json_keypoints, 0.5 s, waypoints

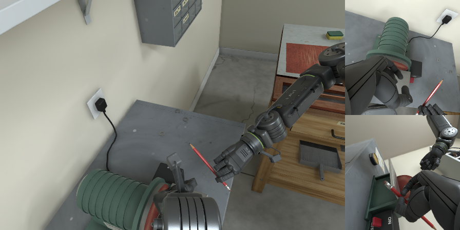R 421 -168 138, 66 23 -72, 25 83 50, 0, tips 15 32 90, 16 48 91, 6 37 55, -9 35 49, -18 34 44. L 492 -72 258, -27 -77 -58, -80 -17 58, 9, tips 15 -24 90, 15 -54 91, 6 -37 62, -9 -34 56, -18 -33 50. Camera 431 153 719, 19 -66 -72, -98 -20 -8
{"right": {"points": [341.5, -195.9, 223.6, 418.1, -176.6, 132.6, 423.1, -159.9, 142.6], "thumb": [15.1, 32.0, 90.1], "index": [15.8, 47.8, 91.1], "middle": [5.6, 36.8, 54.9], "ring": [-8.7, 34.9, 48.9], "little": [-18.3, 34.4, 44.3]}, "left": {"points": [524.1, 20.2, 328.7, 480.7, -74.1, 266.8, 503.5, -69.3, 250.1], "thumb": [14.6, -23.9, 89.9], "index": [15.0, -53.6, 90.5], "middle": [5.6, -36.8, 62.3], "ring": [-8.6, -33.6, 55.5], "little": [-17.7, -32.7, 49.8]}}

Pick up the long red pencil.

{"right": {"points": [334.7, -186.7, 225.3, 430.3, -140.3, 168.6, 428.7, -125.3, 181.7], "thumb": [14.9, 35.1, 89.1], "index": [15.7, 45.8, 90.2], "middle": [5.6, 36.8, 55.8], "ring": [-8.7, 34.8, 49.3], "little": [-17.4, 34.4, 44.7]}, "left": {"points": [535.1, 24.6, 255.7, 474.3, -78.9, 240.5, 494.8, -82.9, 217.6], "thumb": [14.0, -23.1, 90.6], "index": [14.6, -56.2, 91.4], "middle": [5.6, -36.9, 62.8], "ring": [-8.6, -33.5, 56.2], "little": [-17.2, -32.5, 49.9]}}
